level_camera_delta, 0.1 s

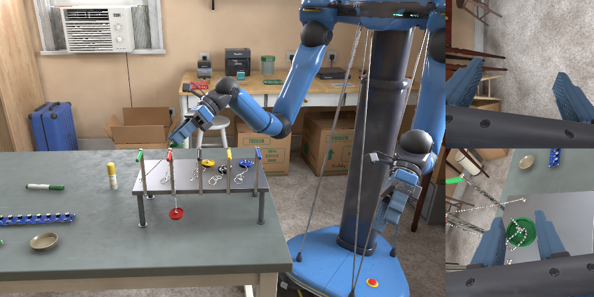R -140 396 979, -69 55 -48, -37 30 88, 40. L 378 498 703, -48 64 -59, 12 72 68, 94. Camera 636, 0 40 92, 100 0 0

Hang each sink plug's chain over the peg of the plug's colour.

R495478483486505491496
